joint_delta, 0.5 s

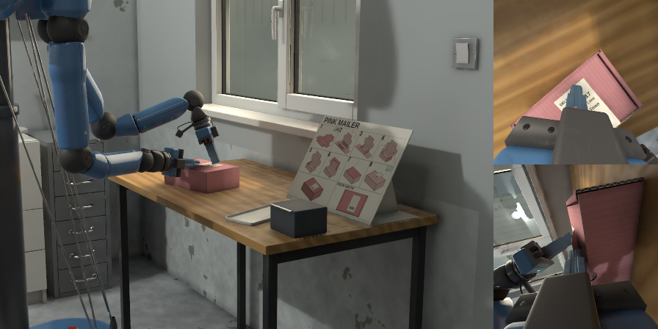R joints -42 -5 91 -71 -18 164, 519 87 850, 90 40 -17, -16 -6 -99, 0. L joints -8 19 93 6 -92 -16, 604 119 851, 31 -15 -94, -43 -90 0, 0. Torso joints 647. Base. Camera -134 -2336 1312, 32 93 -18, 94 -33 0

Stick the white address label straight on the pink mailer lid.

R500498516548494450513 L500499492500507500500 B500500500
